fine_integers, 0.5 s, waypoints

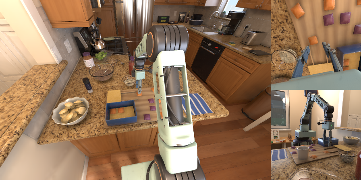R 590 2 1008, 1 1 -100, -100 -7 -1, 56. Base. Camera 2 122 1553, 72 -12 -68, -16 -99 0
58960,222,100787,-22867,21403,-37,5628,0,0,0

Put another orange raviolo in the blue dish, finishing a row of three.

60361,-1043,97775,-23009,21323,84,5628,-1,-14,0
